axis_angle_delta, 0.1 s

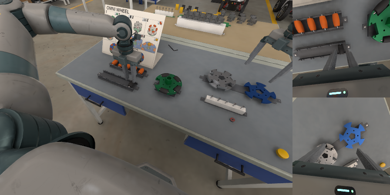R 778 -252 137, 0 0 -100, -70 -72 0, 128. L 511 326 62, 1 -1 -100, -1 -100 1, 35. Base. Camera 122 34 524, 54 27 -80, 45 -89 0

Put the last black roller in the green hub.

right position: 0.0 0.0 0.0; rotation: -0.68 -0.69 0.23 0.1
left position: -0.2 0.1 -0.1; rotation: 0.55 0.26 0.79 0.9
base: 0.0 0.0 0.0
